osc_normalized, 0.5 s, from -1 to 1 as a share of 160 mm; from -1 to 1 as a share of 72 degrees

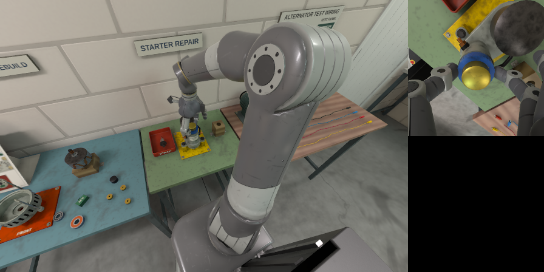R 499 -61 172, 0 0 -100, 65 -76 0, 51, tips 0 -38 175, 30 94 176, 0 36 178, -30 95 176. Camera 9 122 722, 58 -29 -76, -45 -89 0

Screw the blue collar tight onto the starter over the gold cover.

[-0.001, -0.001, -0.004, -0.001, -0.001, -0.264, 0.53, 0.000, 0.000, 0.000, 0.000, 0.000, 0.000, 0.000, 0.000, 0.000, 0.000, 0.000, 0.000]
